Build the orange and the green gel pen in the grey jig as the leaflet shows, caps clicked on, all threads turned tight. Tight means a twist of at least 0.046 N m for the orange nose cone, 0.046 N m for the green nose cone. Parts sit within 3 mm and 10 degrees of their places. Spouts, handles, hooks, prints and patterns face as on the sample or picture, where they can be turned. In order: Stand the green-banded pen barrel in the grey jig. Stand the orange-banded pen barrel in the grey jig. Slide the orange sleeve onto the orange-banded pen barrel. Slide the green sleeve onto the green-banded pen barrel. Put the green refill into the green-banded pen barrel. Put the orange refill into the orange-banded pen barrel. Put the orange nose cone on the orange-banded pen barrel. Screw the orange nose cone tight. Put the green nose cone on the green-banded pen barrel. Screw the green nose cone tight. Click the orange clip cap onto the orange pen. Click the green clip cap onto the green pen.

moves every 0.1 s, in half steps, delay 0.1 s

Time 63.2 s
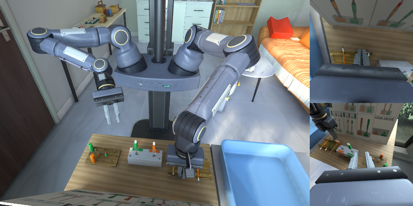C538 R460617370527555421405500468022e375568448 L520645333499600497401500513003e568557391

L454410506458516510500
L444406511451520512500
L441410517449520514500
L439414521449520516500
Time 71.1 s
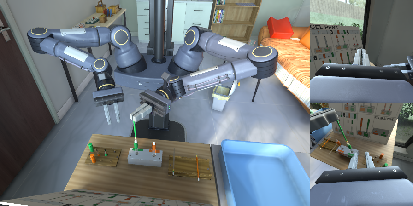C538 R460618370527555421405500468022e375568448 L480597355434500425425500566003e592569398

hold
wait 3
L500496502
L498494502
L496496500
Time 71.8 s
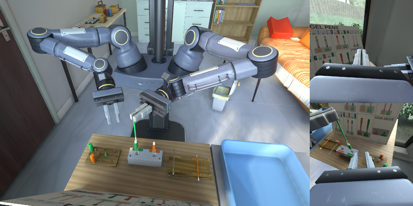C538 R460617370527555421405500469022e375568448 L480597355434500425425500566003e592569398

L498502500
L500506502
L502508502
L500498502
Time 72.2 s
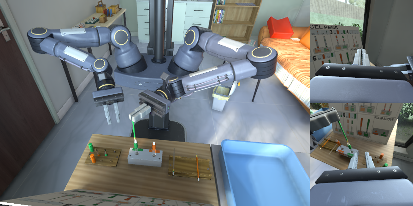C538 R460617370527555421405500469022e375568448 L479597355434500425425500566003e592570398

L502498502
hold
hold
hold
hold
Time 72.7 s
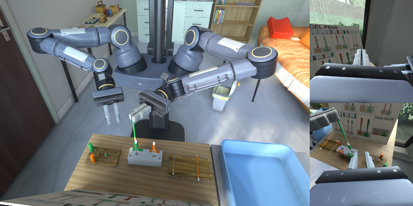C538 R460617370527555421405500469022e375568448 L479597355434500425425500566003e592570398

hold
L502498502
L504496502
hold
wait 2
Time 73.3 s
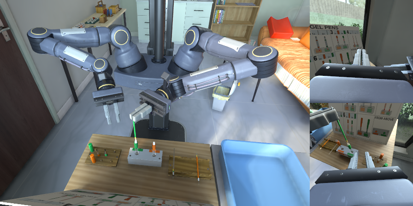C538 R460617370527555421405500468022e375568448 L480596355434500425425500566003e592569398

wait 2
L498498504
hold
L498500502
hold
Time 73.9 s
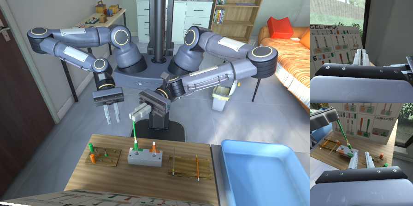C538 R460617370527555421405500469022e375568448 L479596355434500425425500566003e592569398

hold
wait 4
L500502502
L500506502
L500508502
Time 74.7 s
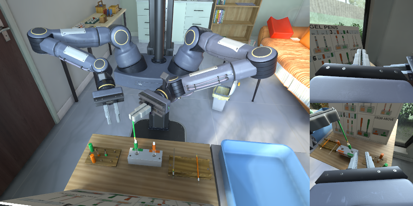C538 R460617370527555421405500469022e375568448 L479597355434500425425500566003e592570398

L502498502
L502498500
hold
hold
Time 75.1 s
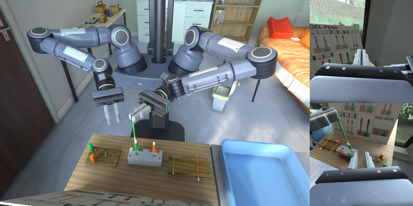C538 R460618370527555421405500469022e375568448 L479597355434500425425500566003e592570398

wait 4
L502500502
hold
hold
L502500502
hold
L502500502
hold
L502500502
hold
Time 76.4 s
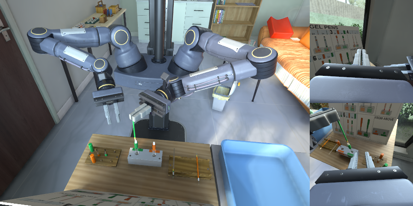C538 R460617370527555421405500468022e375568448 L479597355434500425425500566003e592570398

L502500502
hold
L502500502
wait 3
L502500502
hold
L502498502
L502498502
hold
